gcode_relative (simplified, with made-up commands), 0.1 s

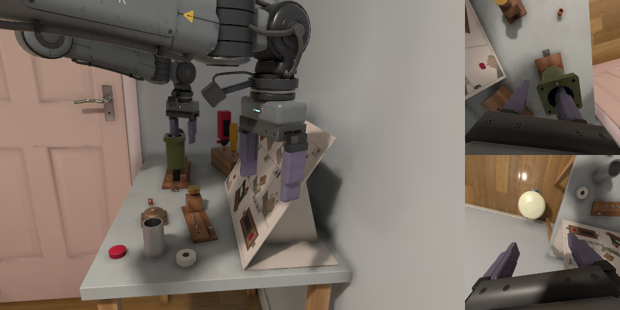R 253 -240 239, 0 0 -100, 0 100 0, 94. L 332 314 163, -1 0 -100, -63 77 1, 52. Base. Camera -11 -576 414, 49 82 -31, 86 -51 2

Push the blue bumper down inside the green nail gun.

T2 G91 G1 X-1.2 Y0.1 Z-6.8 A0.0 B0.0 C0.0 S51.8
